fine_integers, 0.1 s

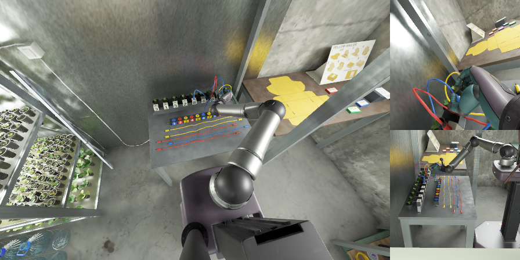R 732 -234 151, 94 -3 -33, 1 -99 12, 12, tips 17 28 106, 17 66 108, 7 43 74, -10 41 63, -21 40 58. Base. Head -12 58. Camera 10 137 851, 52 -11 -85, -21 -98 0
73180,-23449,15062,24851,1247,17587,1223,1689,2760,10649,1728,6622,10802,655,4343,7385,-973,4123,6316,-2134,3959,5768,0,0,0,-2166,10129

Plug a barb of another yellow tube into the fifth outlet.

70500,-20017,20406,25554,2275,17320,1168,1682,2800,10622,1720,6595,10803,654,4368,7314,-975,4141,6441,-2167,3957,5900,-4,7,1,-2165,10126
